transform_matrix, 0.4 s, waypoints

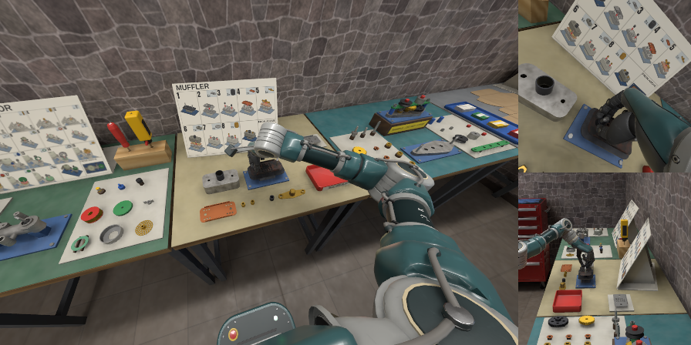R 559 -134 77, 0 1 -100, 100 -1 0, 8, tips 15 34 124, 25 57 126, 6 57 125, -10 40 64, -21 39 59. Base. Head -16 49. Camera 129 -25 547, 63 -18 -75, -28 -96 0
matrix: 0.012 1.000 -0.001 0.559 1.000 -0.012 0.006 -0.134 0.006 -0.001 -1.000 0.077; gripper: 0.008; thumb: 0.015 0.034 0.124; index: 0.025 0.057 0.126; middle: 0.006 0.057 0.125; ring: -0.010 0.040 0.064; little: -0.021 0.039 0.059
base: 0.000 0.000 0.000
head: -0.280 0.849

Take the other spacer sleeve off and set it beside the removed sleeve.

matrix: 0.012 1.000 -0.001 0.558 1.000 -0.012 0.006 -0.134 0.006 -0.001 -1.000 0.109; gripper: 0.000; thumb: 0.016 0.040 0.123; index: 0.023 0.051 0.124; middle: 0.006 0.055 0.124; ring: -0.010 0.040 0.060; little: -0.021 0.039 0.055
head: -0.279 0.848
